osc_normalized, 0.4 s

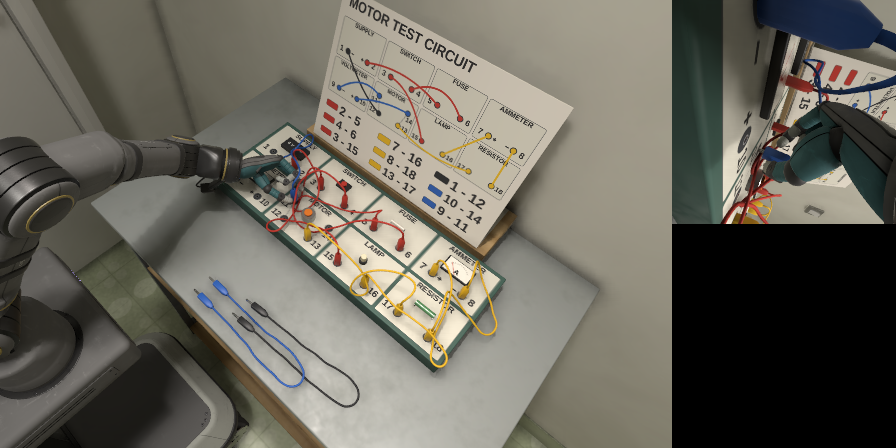R 562 -111 56, 12 -86 -49, 99 8 10, 12, tips 12 22 105, 12 57 105, 6 36 61. Base. Camera 219 -493 744, 42 33 -84, 67 -74 4

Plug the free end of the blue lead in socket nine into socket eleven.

[-0.008, 0.001, 0.010, 0.000, 0.000, 0.034, 1.00, 0.000, 0.036, 0.000, 0.001, -0.042, 0.001, 0.000, 0.000, 0.000, 0.000, 0.000, 0.000]
